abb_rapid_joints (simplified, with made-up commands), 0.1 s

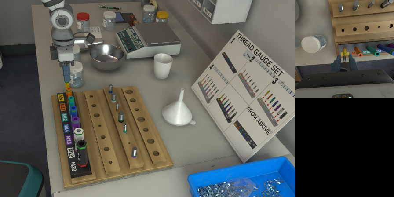R joints -18 26 132 0 22 -4, 423 118 131, 0 0 -100, 37 -93 0, 24. Torso joints 518. Base. Camera 694 -756 782, 2 77 -63, 99 6 10
MoveAbsJ [-18.0,25.8,132.4,0.0,21.6,-3.7], v10, fine, tool0;
g_MoveTo 23.6;
Set_torso [517.7];
Set_base [0.0,0.0,0.0];

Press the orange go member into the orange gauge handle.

MoveAbsJ [-18.0,23.9,132.4,0.0,23.5,-3.7], v80, fine, tool0;
Set_base [0.1,0.0,0.0];
